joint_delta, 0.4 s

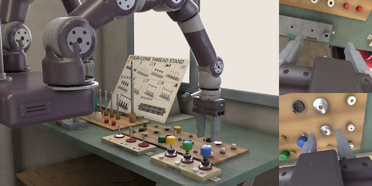R joints 6 52 18 77 1 34 -7, 521 -237 54, -1 1 -100, 0 -100 -1, 45. L joints 20 17 23 106 0 34 -20, 396 310 190, 0 0 -100, 0 -100 0, 94. Torso joints 743. Base. Camera -360 -944 385, 63 75 -17, 76 -65 -1

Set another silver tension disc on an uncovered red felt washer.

R502516505491506485493500 L500501500499500500500500 B500500500
